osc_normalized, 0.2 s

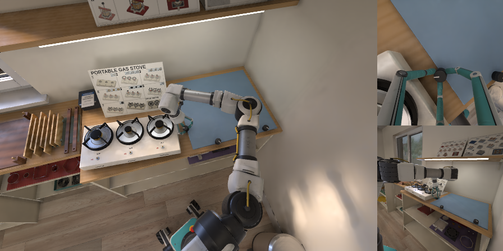R 543 -362 823, -10 -26 -96, -99 -3 11, 29, tips 0 -20 198, 17 11 199, -19 11 199. Base. Head -39 60. Camera 132 -51 1767, 38 -31 -87, -63 -77 0

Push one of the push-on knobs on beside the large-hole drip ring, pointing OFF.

[-0.002, 0.001, 0.036, 0.000, 0.000, 0.000, 0.84, 0.000, 0.000, 0.000, 0.000, 0.000, 0.000, 0.000, 0.000, 0.000, 0.000, 0.000, 0.000, 0.000, 0.000]
